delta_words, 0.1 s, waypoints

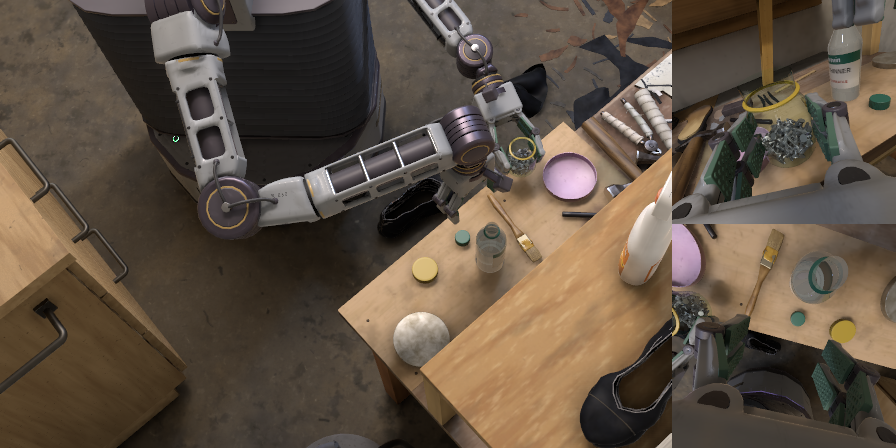R 48 1519 730, 1 100 1, -78 1 -63, 84. L 158 1595 842, 34 21 -92, -94 -1 -35, 59. Camera 2081, -12 90 41, 99 13 0

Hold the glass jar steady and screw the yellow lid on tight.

R left 46 down 27 near 46 ccw 2 L right 0 tipaway 1 close 12
